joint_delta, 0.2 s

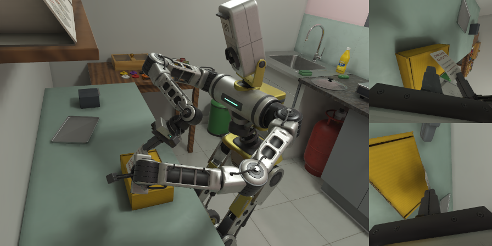R joints 111 6 -107 105 70 -100 25, 464 -40 172, 61 -39 -69, 69 -16 71, 0. L joints 77 23 -66 55 116 -86 2, 545 52 144, -20 -71 -67, -40 -57 72, 0. Torso joints 349. Base. Camera 830 683 742, -51 -70 -49, -83 55 7

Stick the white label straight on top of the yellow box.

R494500496504494502506499 L497498500504498505504501 B500500500
